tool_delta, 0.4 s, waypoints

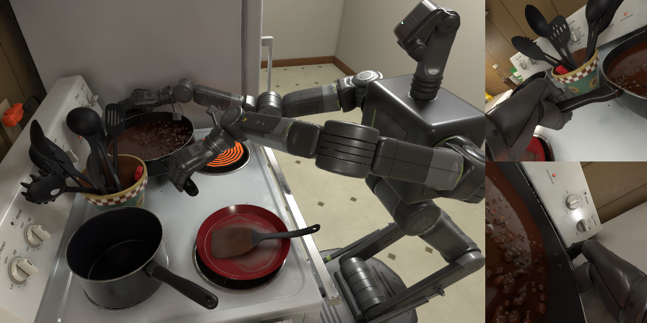R -400 565 1013, -62 75 24, -77 -52 -36, 35, tips 16 34 120, 25 84 126, 8 83 126, -10 43 56, -22 42 51. L -171 556 644, -35 94 -1, 81 30 50, 0, tips 14 -39 122, 18 -54 124, 5 -46 121, -12 -49 121, -28 -60 109. Camera 655, 0 61 79, 100 0 0

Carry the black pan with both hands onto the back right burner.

R496504492501499502485t503521493i497484498m499486497r500499500l500500500 L501499494501500499500t504475490i501519491m500502499r500503499l500504499
